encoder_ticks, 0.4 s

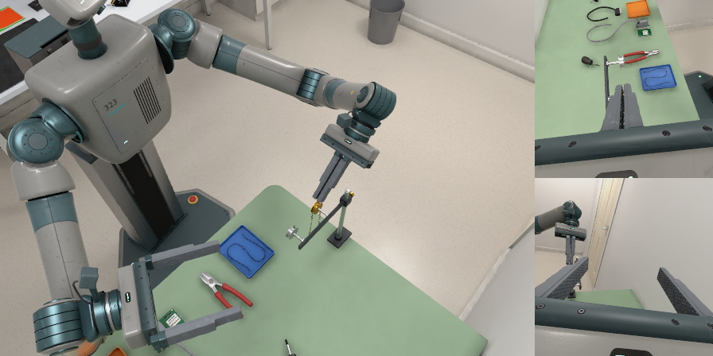R joints 44 31 11 114 -94 82 -26, 645 -257 456, 58 80 -11, 81 -56 18, 128. L joints 62 26 -33 88 -85 99 -45, 645 86 268, -11 -70 -71, -99 15 0, 3. Torso joints 710. Camera 884 -409 1118, -36 45 -82, 82 57 -5
2545,2399,2175,3340,981,2980,1755,128,2751,2348,1667,3052,1083,3176,1534,3,710

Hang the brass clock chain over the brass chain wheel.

2545,2399,2175,3340,982,2980,1755,128,2738,2342,1660,3062,1068,3160,1536,0,710
